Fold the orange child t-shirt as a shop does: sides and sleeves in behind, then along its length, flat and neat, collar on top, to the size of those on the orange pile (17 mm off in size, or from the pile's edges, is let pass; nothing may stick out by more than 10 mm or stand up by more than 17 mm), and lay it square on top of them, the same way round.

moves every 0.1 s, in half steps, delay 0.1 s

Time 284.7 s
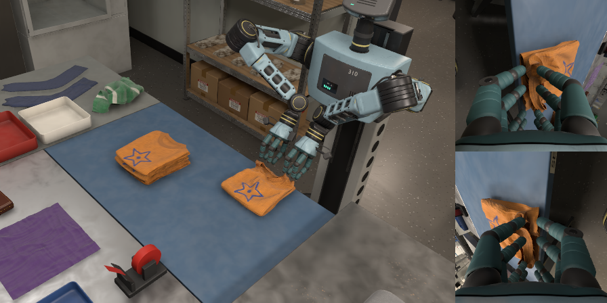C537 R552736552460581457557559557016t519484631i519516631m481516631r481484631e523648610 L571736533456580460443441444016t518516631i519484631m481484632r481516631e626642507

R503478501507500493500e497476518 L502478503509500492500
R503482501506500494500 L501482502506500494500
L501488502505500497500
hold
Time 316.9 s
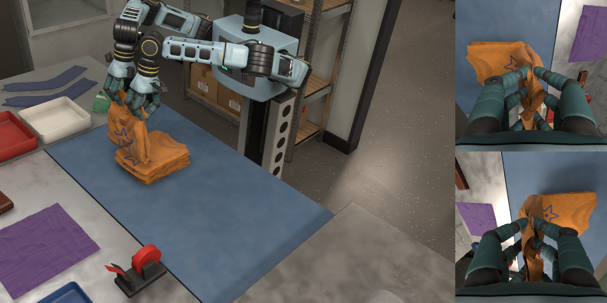C537 R425682548487598483569521569001t519490629i519507629m481507630r481489630e436638633 L445682528483598487430479431001t518510628i519493629m481491630r481511629e531636538

hold
hold
hold
hold
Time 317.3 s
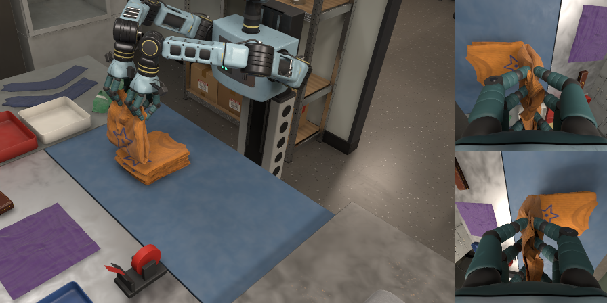C537 R425682548487598483569521569001t519490629i519507629m481507630r481489630e436638633 L445682528483598487430479431001t518510628i519493629m481491630r481511629e531636538

hold
hold
hold
hold
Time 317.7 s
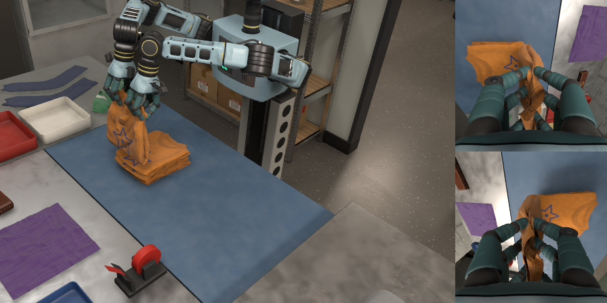C537 R425682548487598483569521569001t519490629i519507629m481507630r481489630e436638633 L445682528483598487430479431001t518510628i519493629m481491630r481511629e531636538

hold
hold
hold
hold
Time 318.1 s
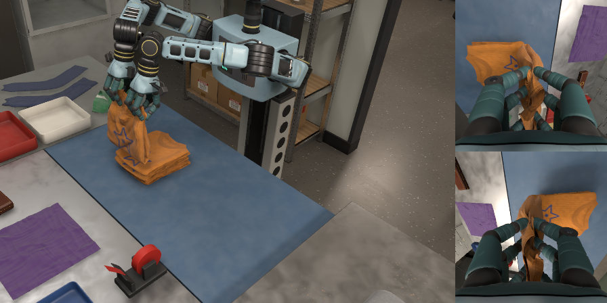C537 R425682548487598483569521569001t519490629i519507629m481507630r481489630e436638633 L445682528483598487430479431001t518510628i519493629m481491630r481511629e531636538

hold
hold
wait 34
R499504498 L500504500
R497510495 L498510497498498501500
